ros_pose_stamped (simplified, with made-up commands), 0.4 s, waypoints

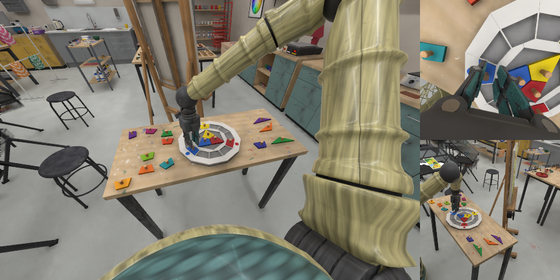R 631 -128 868, -1 0 -100, 27 -96 0, 24. Base. Head -21 43. Camera 128 -30 1349, 68 -26 -68, -36 -93 0
pose: {position: {x: 0.6308, y: -0.1277, z: 0.8681}, orientation: {x: -0.991, y: -0.135, z: 0.005, w: 0.002}}
gripper: {position: 0.0242}
base: {forward: 0.0000, left: 0.0000, turn_left: 0.000}
head: {pan: -0.366, tilt: 0.751}

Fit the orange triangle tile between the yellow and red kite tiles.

pose: {position: {x: 0.6406, y: -0.2832, z: 0.8854}, orientation: {x: -0.996, y: 0.086, z: 0.002, w: 0.003}}
gripper: {position: 0.0362}
base: {forward: -0.0001, left: 0.0000, turn_left: 0.000}
head: {pan: -0.365, tilt: 0.751}
